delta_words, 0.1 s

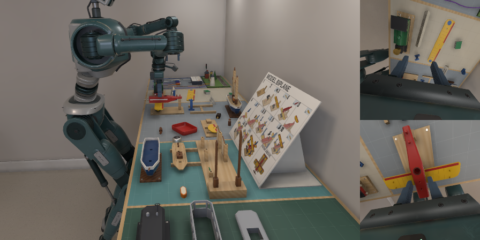R -113 400 1498, 0 100 1, 5 1 -100, 39. L -49 265 1789, 0 100 0, 100 0 5, 58. Base. Camera 500, -1 34 94, 100 2 0

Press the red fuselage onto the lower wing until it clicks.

R left 12 up 3 near 1 tipaway 0 L right 0 B500500500
